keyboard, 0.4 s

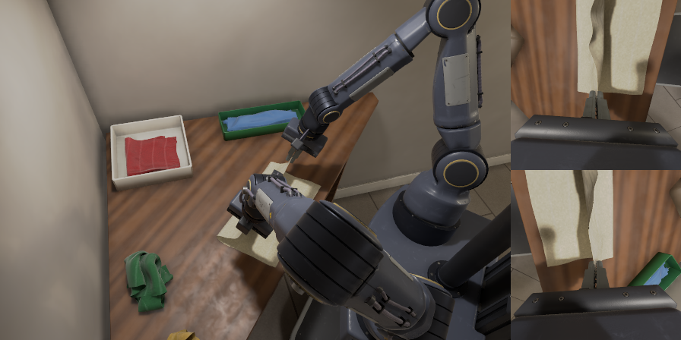R 137 799 682, -25 96 7, -85 -26 45, 2. L 7 795 446, -17 97 18, 82 25 -52, 2. Base. Camera 889, 3 78 62, 100 -4 0

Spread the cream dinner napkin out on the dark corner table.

R> d33 f25 s20 i2 q2 l1 z2 L> d35 f27 s19 k1 e2 j1 z2
